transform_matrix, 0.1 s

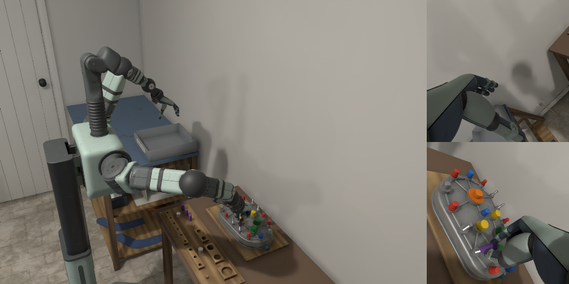R 531 -303 109, 0 0 -100, 94 34 0, 3, tips 13 27 104, 14 48 105, 6 38 54, -9 35 48. L 462 332 347, 0 0 -100, -100 0 0, 81, tips 13 10 103, 18 -89 104, 3 -89 105, -11 -90 102. Base. Camera -140 -1277 1108, 42 78 -47, 89 -46 3
right matrix: -0.339 0.941 -0.003 0.531 0.941 0.339 0.004 -0.303 0.004 -0.001 -1.000 0.109; gripper: 0.003; thumb: 0.013 0.027 0.104; index: 0.014 0.048 0.105; middle: 0.006 0.038 0.054; ring: -0.009 0.035 0.048
left matrix: 0.000 -1.000 -0.002 0.462 -1.000 0.000 0.001 0.332 -0.001 0.002 -1.000 0.347; gripper: 0.081; thumb: 0.013 0.010 0.103; index: 0.018 -0.089 0.104; middle: 0.003 -0.089 0.105; ring: -0.011 -0.090 0.102
base: 0.000 0.000 0.000

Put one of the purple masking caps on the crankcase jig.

right matrix: -0.338 0.941 -0.003 0.531 0.941 0.338 0.004 -0.303 0.004 -0.001 -1.000 0.107; gripper: 0.000; thumb: 0.014 0.035 0.102; index: 0.014 0.042 0.103; middle: 0.006 0.037 0.054; ring: -0.009 0.034 0.049
left matrix: 0.000 -1.000 -0.001 0.463 -1.000 0.000 0.000 0.332 0.000 0.001 -1.000 0.347
